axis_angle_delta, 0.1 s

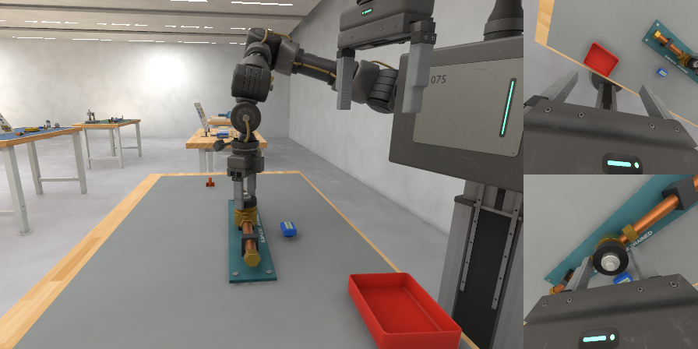R 496 -280 83, 0 0 -100, -70 -72 0, 68. L 451 80 329, 0 0 -100, 0 -100 0, 110. Base. Camera 753 389 331, -40 -88 -24, -91 41 1

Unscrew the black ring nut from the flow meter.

right position: 0.0 0.0 0.0; rotation: 0.32 -0.17 -0.93 0.1; gripper: 7.1
left position: 0.0 0.0 0.0
base: 0.0 0.0 0.0
